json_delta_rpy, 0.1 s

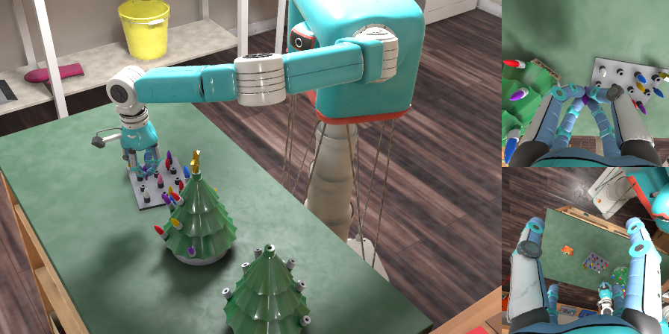R 340 -120 489, 0 0 -100, 1 100 0, 126, tips 0 -73 123, 72 0 123, 0 72 123, -72 0 123. L 566 294 129, -6 7 -100, 88 -46 -9, 7, tips 0 10 122, 10 0 122, 0 -10 123, -10 0 123. Base. Camera 534 1375 970, -15 -77 -62, -98 19 1

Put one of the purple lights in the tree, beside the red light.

{"left": {"position": {"x": 0.3, "y": 20.1, "z": 12.6}, "rotation": {"roll": 1.0, "pitch": 0.7, "yaw": 2.6}, "grip": 0.00}}
